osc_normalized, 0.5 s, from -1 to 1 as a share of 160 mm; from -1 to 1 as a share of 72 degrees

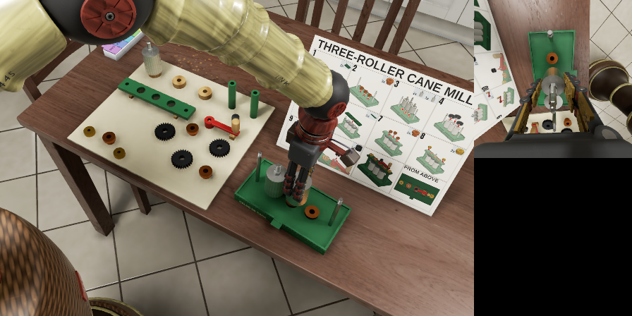R 703 -7 122, 0 1 -100, -88 -48 0, 48. Camera 356 -373 898, 26 51 -82, 90 -44 1

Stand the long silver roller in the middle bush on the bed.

[-0.009, 0.037, -0.042, 0.000, 0.000, 0.000, 0.38]
